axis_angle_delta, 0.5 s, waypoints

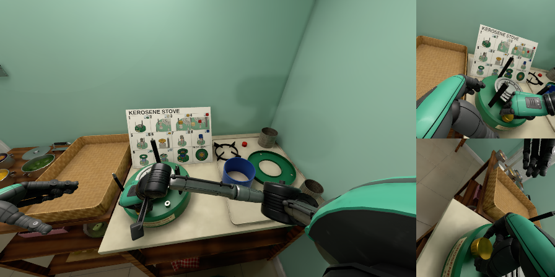R 401 71 101, 14 -8 -99, 47 88 0, 21, tips 14 21 124, 15 71 125, 6 43 69, -10 40 60, -20 39 55. L 400 219 241, -15 -79 -59, -99 11 10, 96, tips 15 12 123, 21 -106 124, 4 -106 125, -13 -107 122, -28 -104 102. Base. Head -23 35. Camera 108 -35 580, 72 -33 -61, -40 -92 2

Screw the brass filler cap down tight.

right position: 0.1 0.2 0.0; rotation: 0.00 0.00 -1.00 53.7; gripper: 0.6; thumb: 0.2 2.0 -0.5; index: 0.3 -2.1 -0.6; middle: 0.0 0.1 -0.5; ring: 0.0 0.1 -0.4; little: 0.0 0.1 -0.3
left position: 0.0 0.0 0.0
base: 0.0 0.0 0.0
